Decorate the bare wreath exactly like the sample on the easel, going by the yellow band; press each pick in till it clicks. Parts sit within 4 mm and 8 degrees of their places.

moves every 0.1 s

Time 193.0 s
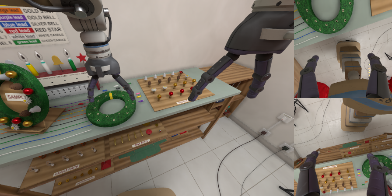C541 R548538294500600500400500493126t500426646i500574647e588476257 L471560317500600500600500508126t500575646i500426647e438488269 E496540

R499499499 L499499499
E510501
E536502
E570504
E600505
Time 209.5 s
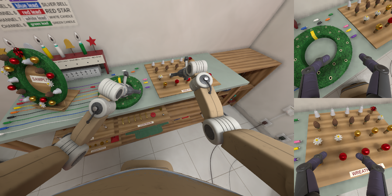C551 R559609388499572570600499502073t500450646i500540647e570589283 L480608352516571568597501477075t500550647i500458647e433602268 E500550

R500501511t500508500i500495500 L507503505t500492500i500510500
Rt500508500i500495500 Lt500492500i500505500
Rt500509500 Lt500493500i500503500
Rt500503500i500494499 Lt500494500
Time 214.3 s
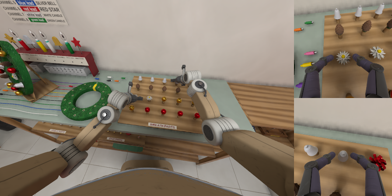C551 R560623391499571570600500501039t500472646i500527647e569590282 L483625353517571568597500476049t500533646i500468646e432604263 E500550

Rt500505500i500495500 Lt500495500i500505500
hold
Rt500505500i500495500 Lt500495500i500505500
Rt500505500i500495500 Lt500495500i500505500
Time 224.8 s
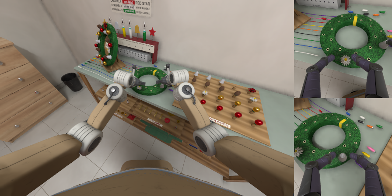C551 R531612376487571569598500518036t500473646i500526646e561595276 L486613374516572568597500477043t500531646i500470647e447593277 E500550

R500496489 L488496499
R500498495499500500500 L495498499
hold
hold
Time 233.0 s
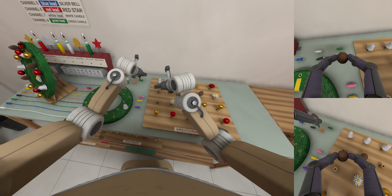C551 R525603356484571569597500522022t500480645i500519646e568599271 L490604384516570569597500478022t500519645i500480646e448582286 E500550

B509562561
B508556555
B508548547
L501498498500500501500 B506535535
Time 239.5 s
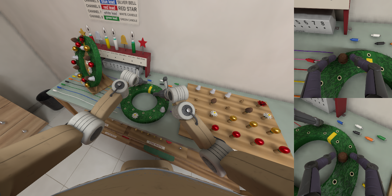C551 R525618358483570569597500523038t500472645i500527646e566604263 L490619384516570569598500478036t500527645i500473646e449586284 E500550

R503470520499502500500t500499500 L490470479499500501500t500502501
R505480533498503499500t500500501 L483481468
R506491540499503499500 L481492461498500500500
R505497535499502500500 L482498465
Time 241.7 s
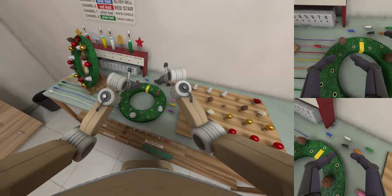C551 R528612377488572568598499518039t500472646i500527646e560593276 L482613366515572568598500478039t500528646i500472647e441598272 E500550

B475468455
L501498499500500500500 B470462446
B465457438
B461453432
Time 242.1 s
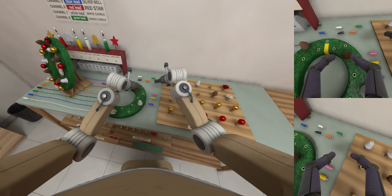C551 R528612377488572568598500518039t500472646i500527646e559593276 L481613366515572567598500478039t500528646i500472647e441598272 E500550

B459451429
B458450427
B459450428
B461452431
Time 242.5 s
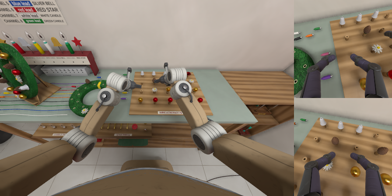C551 R528612377487572568598500518039t500472646i500527646e558593277 L481613366515572568598500478039t500528646i500472647e440598273 E500550

B463455436
B467460443
L499498498 B475468454
B480474464
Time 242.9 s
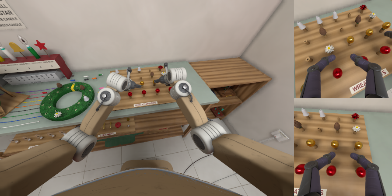C551 R527612377487572568598500518039t500472646i500527646e557593278 L480613367515572568598500478039t500528646i500472647e439598273 E500550

B487483476
B493491488
R499498499
hold
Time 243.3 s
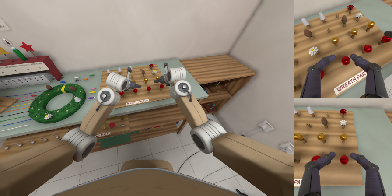C551 R527612377487572568598500518039t500472646i500527646e558593278 L481613367515572568598500478039t500528646i500472647e440598273 E500550

hold
hold
hold
hold
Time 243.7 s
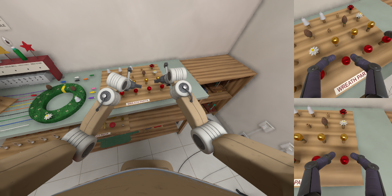C551 R528612377488572568598500518039t500472646i500527646e558593277 L481613366515572568598500478039t500528646i500472647e440598273 E500550

hold
R503505497501500500500t500497500i500503500 L503504498501500500500t500504500i500497500
R506511496502500501500 L507510496502500500500
R505516496 L506516496t500503500
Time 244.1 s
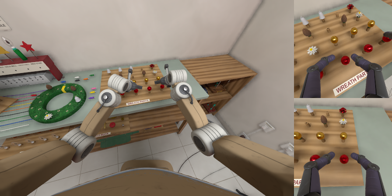C551 R529614376487571569598500518043t500470646i500529646e559594275 L482615366515571568598500478043t500530646i500471647e440598272 E500550

R503518498 L504518497
R501517499 L501517499
R500514498 L500513499
R500507498 L500507499
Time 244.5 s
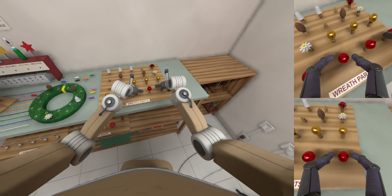C551 R530622376487571569598500518044t500469646i500530646e559597273 L483622365515571569598500478045t500531646i500470647e439600270 E500550

hold
hold
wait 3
R501499499 L501498499
hold
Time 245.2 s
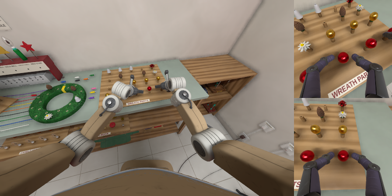C551 R530623376487571569598500518044t500469646i500530646e559597273 L484623366515571569598500478045t500531646i500470647e439600270 E500550

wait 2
R500498499t500505500i500495500 Lt500495500i500506500
hold
Rt500505500 Lt500495500
Rt500505500i500496500 Lt500495500i500506500
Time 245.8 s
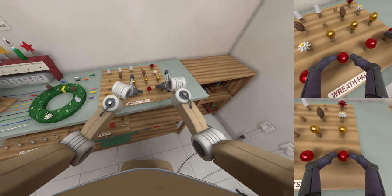C551 R530622376487571569598500518035t500474646i500526646e559597273 L484623366515571569598500478035t500526646i500475647e439600270 E500550

Rt500505500i500496500 Lt500495500i500506500
Rt500505500i500496500 Lt500495500i500506500
Rt500505500i500496500 Lt500499499i500502499
Rt500507498i500490497 Lt500486495i500520492
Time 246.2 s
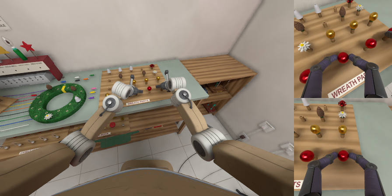C551 R530622376487571569598500518028t500478647i500524647e559597273 L484623366515571569598500478028t500523646i500478647e439600270 E500550

Rt500519492i500471488 Lt500474488i500537480
Rt500530483i500456474 Lt500466482i500547470
Rt500532482i500454471
Rt500532482i500453470
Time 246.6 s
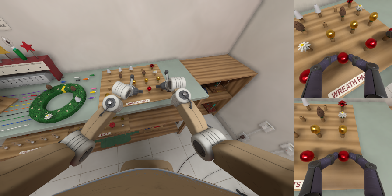C551 R530622376487571569598500518024t500482645i500522646e559597273 L484623366515571569598500478024t500520645i500480646e439600270 E500550

R500495498t500531483 L500495498
R500489498 L500490498
R501484499i500452470 L500485499
R501482499 L500483499
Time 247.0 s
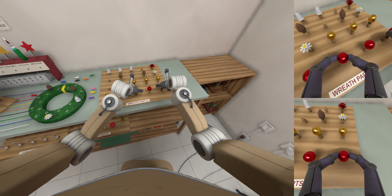C551 R530619376487571570598500518024t500482645i500522646e559596273 L484620365515571569598500478024t500520645i500480646e439599271 E500550

R500477499 L500477499
R500469499 L500470499
R494466501 L499467494
R484468505500499500500 L498469484500501500500
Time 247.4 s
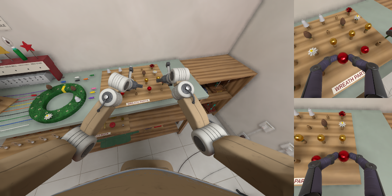C551 R529608376487571570598500518024t500482645i500522646e559593277 L483610365515571569598500478024t500520645i500480646e440597273 E500550

R477477507500498500500 L497477477
R476488507500498499500 L497489475500501499500
R482496505500498500500 L498497481
R492498502 L499499490
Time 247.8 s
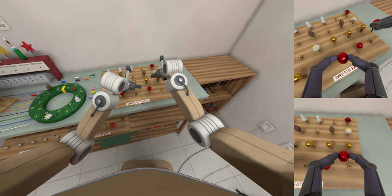C551 R521603380486571569598500521024t500482645i500522646e554587282 L483604356517570569597499476024t500520645i500480646e438600271 E500550

hold
L501499499
hold
Re504499502
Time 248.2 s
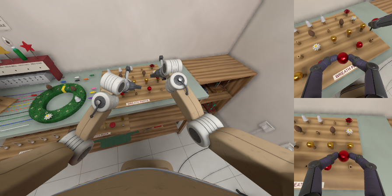C551 R520603380485571569598500521024t500482645i500522646e554587282 L482604356517571569597499476024t500520645i500480646e437600271 E500550

hold
Re509499504
hold
hold
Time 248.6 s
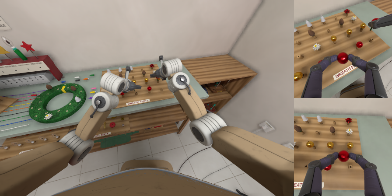C551 R520603380485571569598500521024t500482645i500522646e557587283 L482604356517571569597499476024t500520645i500480646e437600271 E500550

hold
hold
B500500502
B502504510
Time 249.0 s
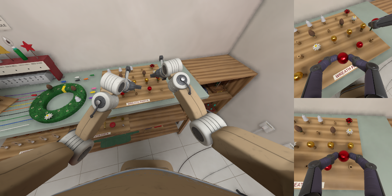C551 R520603380485571569598500521024t500482645i500522646e557587282 L482604356517571569597499476024t500520645i500480646e437600271 E500550

B505510522
B507516536
B509521548
B512526559
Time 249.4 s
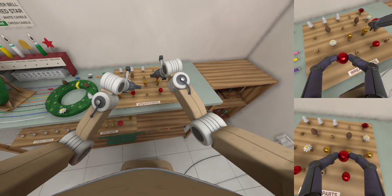C551 R520603380485571569598500521024t500482645i500522646e559587281 L482604356517571569597499476024t500520645i500480646e439600272 E500550

L499498498501500500500 B514530569
L499499499 B514533575
B514535578
B515536579
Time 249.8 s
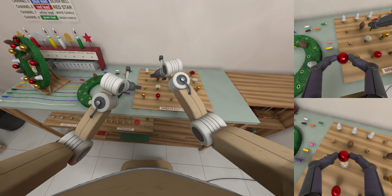C551 R520603380485571569598500521024t500482645i500522646e560587280 L482604355517570569597500476024t500520645i500480646e440600271 E500550

B514534577
B514532573
B513529566
B511525558
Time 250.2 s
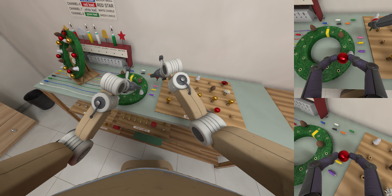C551 R520603380485571569598500521024t500482645i500522646e560587280 L483604355517570569597499476024t500520645i500480646e439600271 E500550

B509520546
Rt500530484i500452469 B506515533
B504509519
hold
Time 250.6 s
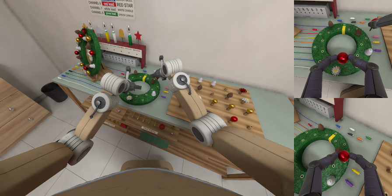C551 R521603380485571569598500521024t500482645i500522646e558587282 L483604355517570569597499476024t500520645i500480646e438600271 E500550

hold
hold
hold
hold
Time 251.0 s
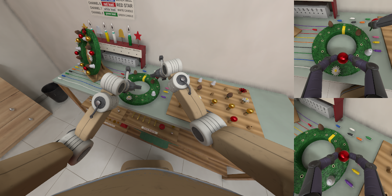C551 R520603380485571569598500521024t500482645i500522646e557587283 L482604356517570569597500476024t500520645i500480646e437600271 E500550

hold
hold
R503507499500501500500 L504506500500501500500t500469484i500547469
R505515500500502500500 L507514502500502501500
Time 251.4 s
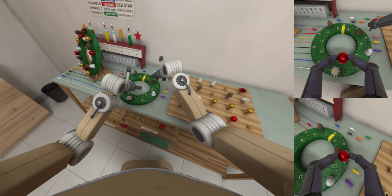C551 R521605380486571569598500520024t500482645i500522646e557587282 L483606356518570569597500476024t500520645i500480646e437600270 E500550

R506522500 L506521502
R504523499 L503522500
R502522499 L501521499
R500517499 L501517499
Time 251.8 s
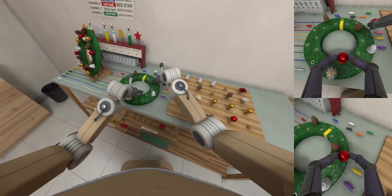C551 R522614380486571569598500520024t500482645i500522646e558590280 L485615357517571569597501475024t500520645i500480646e436601268 E500550

R500509498 L500510499
R500503498
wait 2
R500498499
hold
R499498499
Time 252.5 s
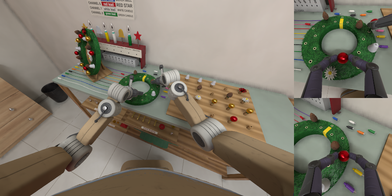C551 R522617380486571569598500520024t500482645i500522646e558591279 L485617357518571569597500475024t500520645i500480646e436602267 E500550

R499498499 L499498499
hold
R500498499
hold
L501499498
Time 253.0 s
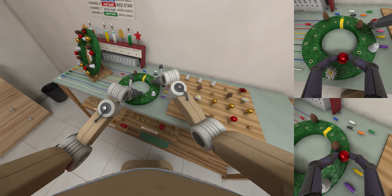C551 R522616380486571569598500520024t500482645i500522646e558591279 L484617357518570569597500475024t500520645i500480646e436602267 E500550

R501499499 L501500498
R501500499 L501500498
R501501499 L501501498
R501501498t500530485i500452468 L500502499
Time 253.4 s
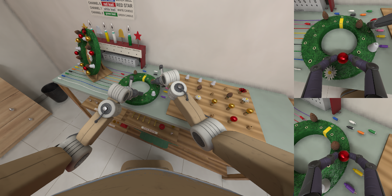C551 R522617381486571569598500520024t500482645i500522646e558591279 L485618356518570569597500475024t500520645i500480646e436602267 E500550

R500502498 L500502499
R500502499 L500502499
R500502499 L500502498
R500501499 L500502499
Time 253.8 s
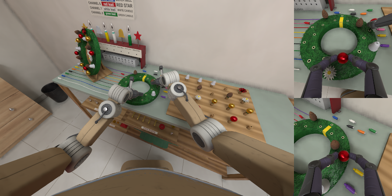C551 R522618380486571569598500520024t500482645i500522646e558591279 L485619356518571569597500475024t500520645i500480646e436603266 E500550

hold
hold
hold
R501502499 L500501498
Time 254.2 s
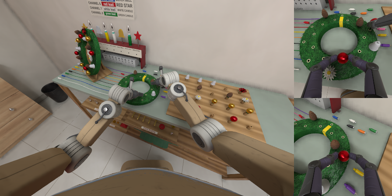C551 R522619380486571569598500520024t500482645i500522646e558591279 L485620356518570569597500475024t500520645i500480646e436603266 E500550

R501507499 L500506498
R500510498 L500510499
R500510498 L500511499
R500509499 L500510499
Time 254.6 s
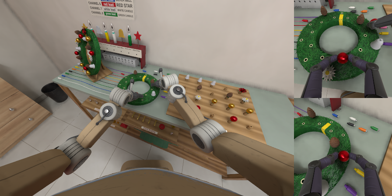C551 R522622381486570570598500520023t500481645i500522646e558592279 L485623357518570569597500475023t500520645i500480646e435603265 E500550

R501508499 L500510499499500500500
R501509499 L500510499
hold
R501509499 Lt500469483i500546471
